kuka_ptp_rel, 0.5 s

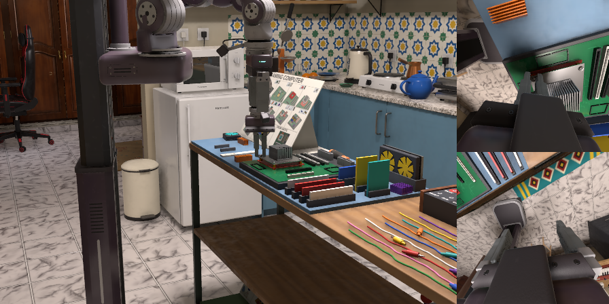R joints 39 6 43 108 0 23 -39, 291 -379 296, 0 0 -100, 0 -100 0, 94. L joints -26 65 20 94 71 0 34, 374 36 68, 1 -1 -100, 98 -19 1, 13. Torso joints 915. Base. Camera 39 -1748 512, 12 96 -24, 99 -13 -1

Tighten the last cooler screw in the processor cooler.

R: PTP_REL {A1 0.04, A2 -0.50, A3 0.86, A4 -0.72, A5 0.02, A6 0.39, A7 -0.06}
L: PTP_REL {A1 0.13, A2 2.08, A3 -4.12, A4 2.25, A5 29.58, A6 0.24, A7 21.21}
L: GRIP(12.7)
